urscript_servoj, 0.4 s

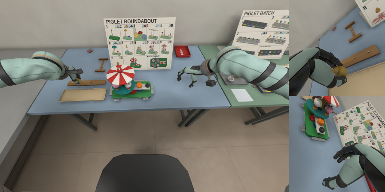R joints 61 72 -48 114 96 -65 26, 513 -196 122, 0 0 -100, 70 71 0, 51, tips 13 8 105, 20 71 105, 5 71 106. L joints 79 89 -78 119 75 -79 110, 518 350 116, 0 0 -100, -91 -43 0, 20, tips 12 -23 104, 20 -56 105, 5 -56 105. Torso joints 193. Base. Head 1 46. Camera 169 2 518, 54 1 -84, 2 -100 0
servoj([1.0606, 1.2652, -0.8336, 1.9834, 1.6773, -1.1334, 0.4610]) # right
rq_move(95) # right
set_thumb([0.013, 0.008, 0.105]) # right
set_index([0.020, 0.071, 0.105]) # right
set_middle([0.005, 0.071, 0.106]) # right
servoj([1.3755, 1.5557, -1.3527, 2.0843, 1.3071, -1.3765, 1.9132]) # left
rq_move(191) # left
set_thumb([0.012, -0.023, 0.104]) # left
set_index([0.020, -0.056, 0.105]) # left
set_middle([0.005, -0.056, 0.105]) # left
set_torso([0.193])
set_base([0.000, 0.000, 0.0000])
set_head([0.0166, 0.8032])

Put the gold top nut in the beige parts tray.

servoj([1.0614, 1.2644, -0.8342, 1.9824, 1.6772, -1.1344, 0.4611]) # right
set_thumb([0.012, 0.008, 0.105]) # right
set_index([0.020, 0.070, 0.105]) # right
servoj([1.1768, 1.6492, -1.3803, 1.9619, 1.0887, -1.0016, 1.7035]) # left
rq_move(237) # left
set_thumb([0.013, -0.032, 0.102]) # left
set_index([0.019, -0.053, 0.104]) # left
set_middle([0.005, -0.053, 0.104]) # left
set_base([0.000, 0.000, 0.0004])
